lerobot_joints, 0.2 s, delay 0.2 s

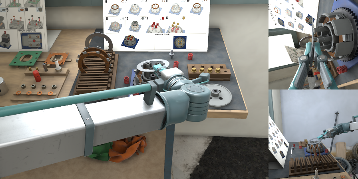R joints 59 77 133 137 77 -78 -11, 620 -524 99, 89 37 -27, -25 -10 -96, 1. Torso joints 640. Base. Camera -12 -528 581, 74 10 -66, 9 -99 -5
{"j1.pos": 58.8, "j2.pos": 76.8, "j3.pos": 133.1, "j4.pos": 136.6, "j5.pos": 76.5, "j6.pos": -78.4, "j7.pos": -10.7, "grip.pos": 1, "t1.pos": 640.4, "forward.pos": 0.0, "left.pos": 0.0, "turn_left.pos": 0.0}

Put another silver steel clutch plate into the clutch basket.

{"j1.pos": 58.9, "j2.pos": 75.7, "j3.pos": 134.4, "j4.pos": 137.9, "j5.pos": 77.4, "j6.pos": -78.4, "j7.pos": -11.8, "grip.pos": 0, "t1.pos": 640.4, "forward.pos": -0.1, "left.pos": 0.0, "turn_left.pos": 0.0}
